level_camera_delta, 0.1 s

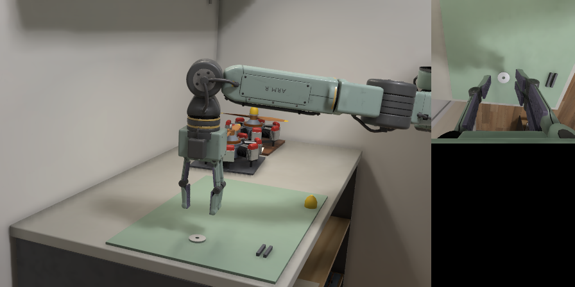R -11 361 985, 1 100 1, 96 -1 -27, 48. Base. Camera 442, 1 24 97, 100 -5 0

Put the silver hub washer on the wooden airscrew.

R497506484499500501500 B500500500
